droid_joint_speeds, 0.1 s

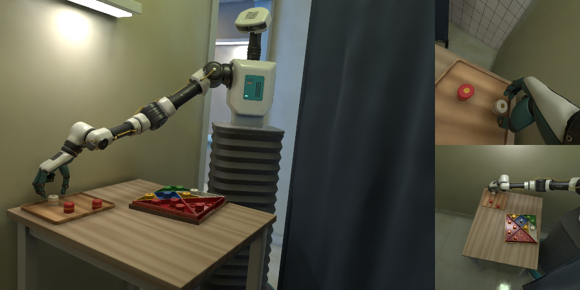R joints 19 48 47 30 -43 25, 400 -722 851, -1 0 -100, 67 -75 0, 46, tips 15 16 124, 24 78 125, 6 77 125, -10 40 66, -22 39 60. Torso joints 426. Base. Camera 1508 -287 1206, -99 10 -14, 9 99 9

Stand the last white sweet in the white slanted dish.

[0.14, -0.06, -0.27, 0.12, 0.14, -0.20, 0.62, 0.000, 0.000, 0.000, 0.000, 0.000, 0.000, 0.000, 0.000, 0.000, 0.000, 0.000, 0.000, 0.000, 0.000, 0.000, 0.000, 0.000, 0.000, 0.00]
